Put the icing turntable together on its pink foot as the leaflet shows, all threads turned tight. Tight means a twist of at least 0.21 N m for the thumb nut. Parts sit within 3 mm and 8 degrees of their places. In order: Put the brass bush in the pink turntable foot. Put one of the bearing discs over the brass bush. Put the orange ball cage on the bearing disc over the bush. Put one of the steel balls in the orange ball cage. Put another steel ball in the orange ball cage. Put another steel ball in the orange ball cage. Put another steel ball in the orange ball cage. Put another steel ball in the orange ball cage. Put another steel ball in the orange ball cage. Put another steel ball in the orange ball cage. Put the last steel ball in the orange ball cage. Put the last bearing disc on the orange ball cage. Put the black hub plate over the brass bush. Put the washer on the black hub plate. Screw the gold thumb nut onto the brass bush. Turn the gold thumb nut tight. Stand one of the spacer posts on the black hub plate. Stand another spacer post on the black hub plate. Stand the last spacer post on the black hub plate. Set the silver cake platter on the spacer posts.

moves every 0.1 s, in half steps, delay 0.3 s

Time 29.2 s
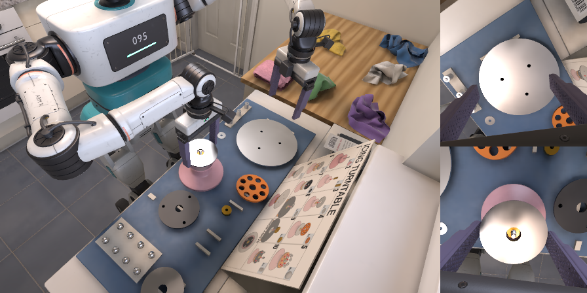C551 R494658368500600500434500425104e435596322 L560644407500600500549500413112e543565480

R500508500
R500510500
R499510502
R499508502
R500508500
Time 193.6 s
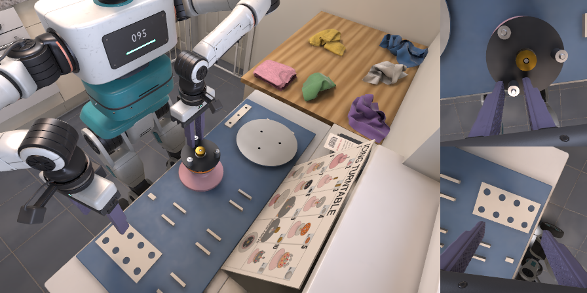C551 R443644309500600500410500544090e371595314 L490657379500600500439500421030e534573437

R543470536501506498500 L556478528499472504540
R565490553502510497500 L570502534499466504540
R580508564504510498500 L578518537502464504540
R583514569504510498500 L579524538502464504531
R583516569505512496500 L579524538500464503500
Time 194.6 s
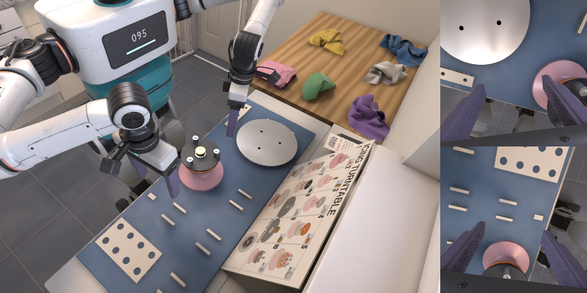C551 R473643333503600504417500556090e398594311 L521653394494600498484497401090e546573465

R582514568504510498500 L579522538499464504500
R583516566504510498500 L582522538500464503500
R582516568504510495500 L580522536500464503500
R582514568504510495500 L579524538500464503500
R584514567504512495500 L579524538500462503500
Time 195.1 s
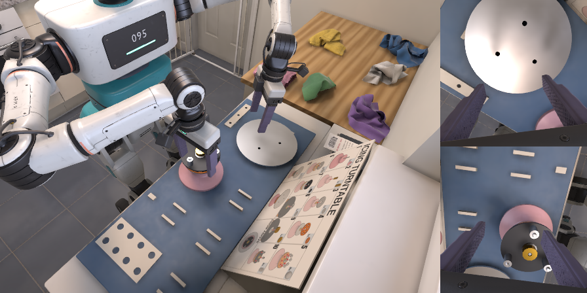C551 R495647352505600507423500564090e422594316 L543659405490599495520497402090e549578481

R584514567504512495500 L579524538500462503500
R580524564504512495500 L576524536500464503500e499510517
R575540560504512495500 L571524532500466503500
R561560549502508494500 L556528525500474503500
R540580530501504496500 L535534517499486502500
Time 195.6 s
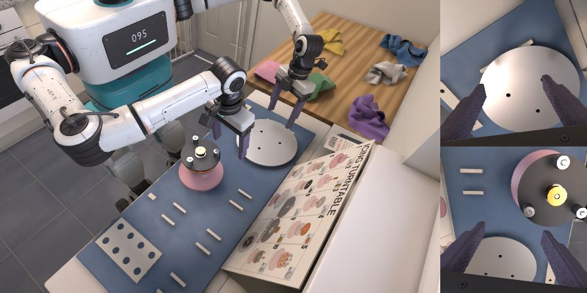C551 R518651371509599509431499572090e444595329 L564666415489599492552499415090e549584490

R520582513 L517528508500494500500
R508566503 L506514502
R500540500
R500518497
hold
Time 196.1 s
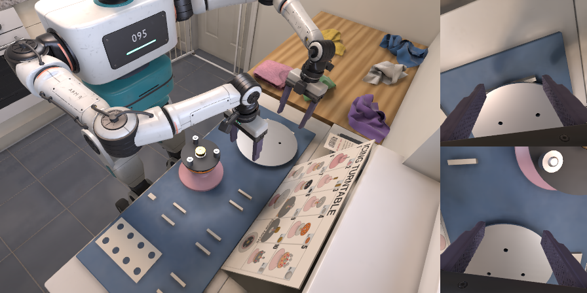C551 R530669381511599510435500576090e455603340 L575673420488599490566501425090e549588492

R500500500
hold
R500508500 L500506500
R498520499 L501520498
R500532500 L501532498
R503536500 L498536499
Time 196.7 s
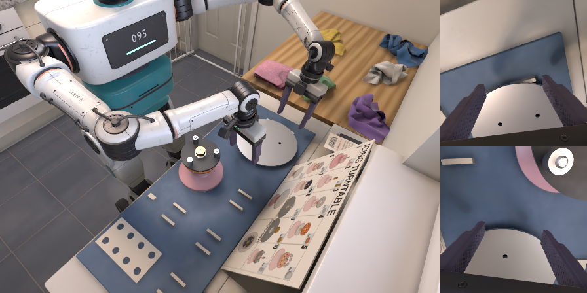C551 R530673380512599510434500576090e454606340 L575673420488599490566500425090e549588491

R503534502 L497534498
R502528504 L497528498
R505516504 L494518495
R510506507 L490506493
R511502509 L490500490
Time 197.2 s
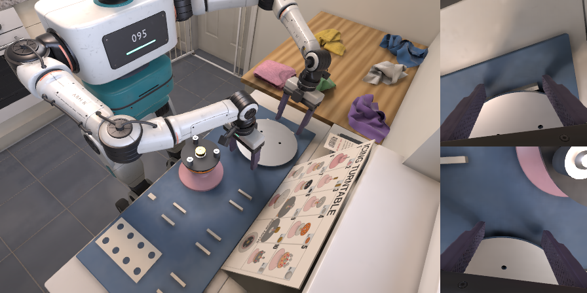C551 R530682381512599510434500575090e455610341 L575681420488599490566500425090e550591490

R510500510 L492498491
R510500510 L490500490
R515498514 L485500486
R516498515 L484500485
R515498517
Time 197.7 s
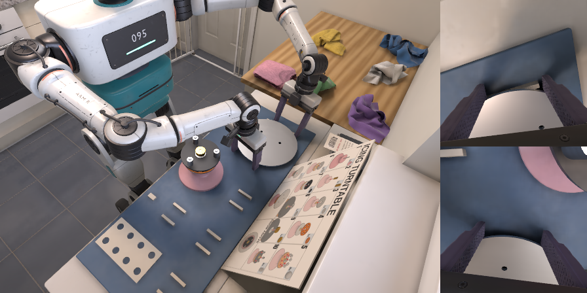C551 R532683382511599509435500576090e456611343 L573683418489599491566500424090e550592489

R515484517 L483484482
R515456517 L483456482
R514426518 L482428484e495468509
R511408519 L479414484
R511406516 L477410480
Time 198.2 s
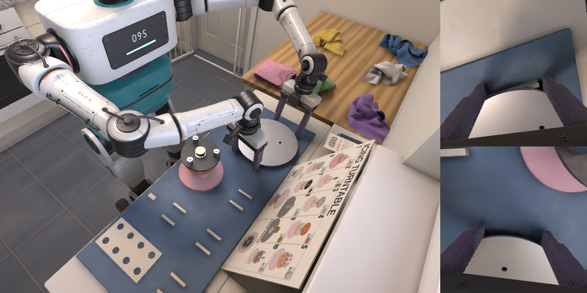C551 R532682381509599508434500575091e458610345 L573681418490599492566501425091e550591489

R506406512 L474410478
R494408508 L462412474
R482412501 L450416467
R469424494 L436426461e493466492
R460438487505498494500 L424438454494498505500
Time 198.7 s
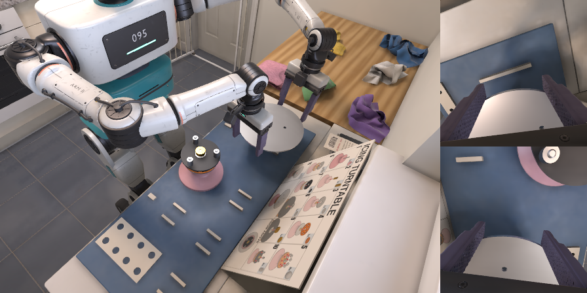C551 R531660381509599508434500575091e458600343 L572660418491599492566500425091e549583491

R452452481506496495500 L415454453494496505500
R446466479508496493500 L409466448495496506500
R443476476 L406478445
R441486475506498495500 L404486444492498507500
R440490477506498495500 L404492444492496507500e496482469
